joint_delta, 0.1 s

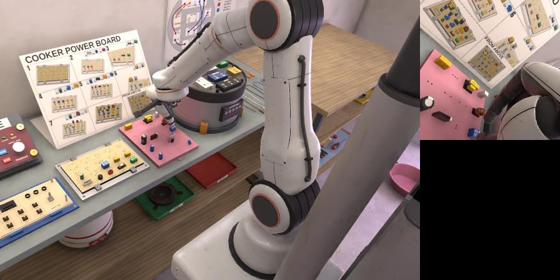R joints 4 15 126 -96 27 76, 602 -141 65, -4 -38 -92, 97 -23 5, 7, tips 21 46 176, 22 87 178, 9 62 106, -14 57 94, -30 55 85. Torso joints 471. Base. Camera -111 488 780, 49 -60 -64, -69 -71 15

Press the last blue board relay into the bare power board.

R559494520316400635501t500500500i500500500m500500500r500500500l500500500
